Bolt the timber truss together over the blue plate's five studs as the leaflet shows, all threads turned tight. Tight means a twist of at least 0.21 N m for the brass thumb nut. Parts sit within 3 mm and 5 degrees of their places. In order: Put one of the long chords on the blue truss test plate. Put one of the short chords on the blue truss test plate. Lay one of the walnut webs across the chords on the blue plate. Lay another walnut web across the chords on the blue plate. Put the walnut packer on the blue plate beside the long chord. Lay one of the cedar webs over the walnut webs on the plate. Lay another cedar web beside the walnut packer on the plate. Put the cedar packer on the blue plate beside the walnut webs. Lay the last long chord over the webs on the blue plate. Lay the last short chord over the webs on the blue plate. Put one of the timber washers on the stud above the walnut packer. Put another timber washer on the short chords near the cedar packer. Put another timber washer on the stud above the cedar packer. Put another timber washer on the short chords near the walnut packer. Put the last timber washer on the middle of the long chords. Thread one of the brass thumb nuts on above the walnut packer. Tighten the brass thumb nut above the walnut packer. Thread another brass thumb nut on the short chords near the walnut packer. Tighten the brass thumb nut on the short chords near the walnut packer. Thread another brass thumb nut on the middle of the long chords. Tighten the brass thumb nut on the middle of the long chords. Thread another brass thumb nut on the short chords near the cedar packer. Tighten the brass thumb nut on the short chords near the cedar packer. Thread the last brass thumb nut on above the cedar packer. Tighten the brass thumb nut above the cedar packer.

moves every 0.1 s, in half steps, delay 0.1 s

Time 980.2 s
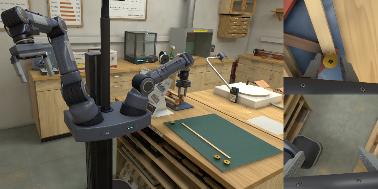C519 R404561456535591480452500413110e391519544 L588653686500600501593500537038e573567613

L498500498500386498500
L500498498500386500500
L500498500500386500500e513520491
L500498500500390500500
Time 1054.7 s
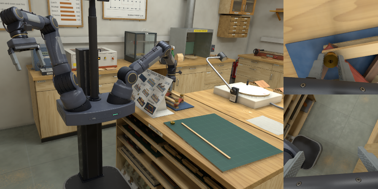C519 R378561498535591480451500413110e366519586 L567652720500600500504500400027e538554659

L500498500502612498500
L500498500500614498500
L500498500500614500500
L500498500502612498500
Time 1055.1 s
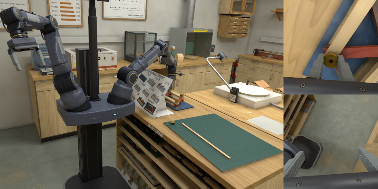C519 R378561498535591480451500413110e366519586 L567652721500600500428500431027e534552662

L500498500502612498500
L500498498502612500500
L500498498502614500500
L500498498500586498500
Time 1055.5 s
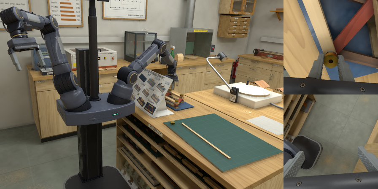C519 R378561498535591480451500413110e366519586 L567652721500600500400500507027e531551666

L500498498500546498500
hold
hold
L500498498500498500511
